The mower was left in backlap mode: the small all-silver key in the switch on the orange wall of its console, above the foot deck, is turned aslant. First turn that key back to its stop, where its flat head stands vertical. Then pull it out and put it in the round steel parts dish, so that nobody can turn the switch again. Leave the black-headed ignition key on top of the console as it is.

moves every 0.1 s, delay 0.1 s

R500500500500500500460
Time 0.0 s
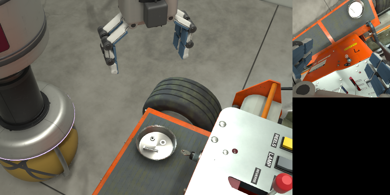C550 R499600358500600500595500531120e441490394

R501505499498501497460
R502512496495501494460
R503521494492502489460
R504528492489503483460
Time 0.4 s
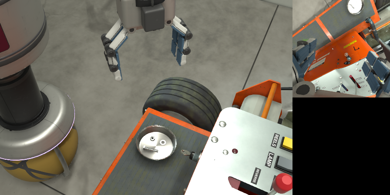C550 R500604357506600496595496530105e441489394

R505534491487504477460
R505536490486504473460
R505537490486504472460
R505539490487503471460
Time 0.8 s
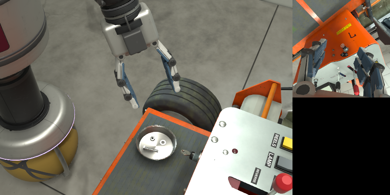C550 R502618353536590477591470528068e441490393

R504539489488502470466
R504538490490501469500
R504537491490501467500
R504535491489501466500
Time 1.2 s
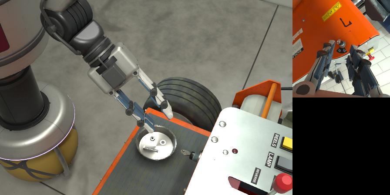C550 R504633349569563463573440533031e449508382

R503534492489501465500
R503529492490501468500
R504524493491501473500
R505517494492500479500
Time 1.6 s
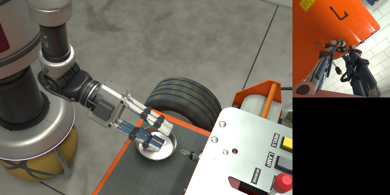C550 R506646345587520455540419543029e454547371

R505513495495500485500
R503507497497500491500
R501503499
hold
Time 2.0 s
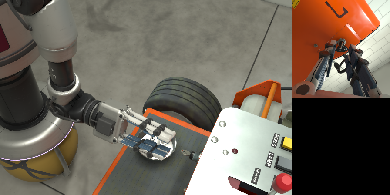C550 R508650344589500454525416549029e452568371

hold
hold
R507500497500500500497
R514500494499500501491
R518500492
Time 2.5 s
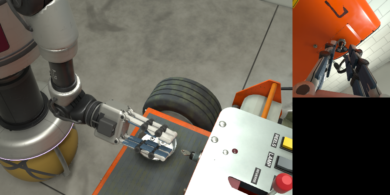C550 R509650343589500454525416549028e452568372

R519499491499500500488
R516499492
R513500494500500501492
R507501497
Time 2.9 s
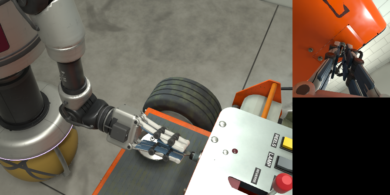C550 R516650340589499455525417550013e453568373

R504500498500500500500
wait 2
R500500500
R500500500500500500492
hold
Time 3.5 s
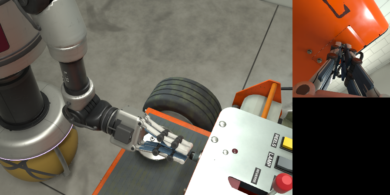C550 R518650339589500455525417550008e454568373

hold
hold
hold
hold
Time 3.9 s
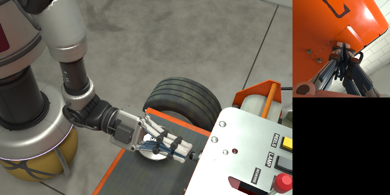C550 R518650339589500455525417550002e454568374

R500500500493500504500
R500500500485500508500
R500500500474500513500
R500500500466500517500
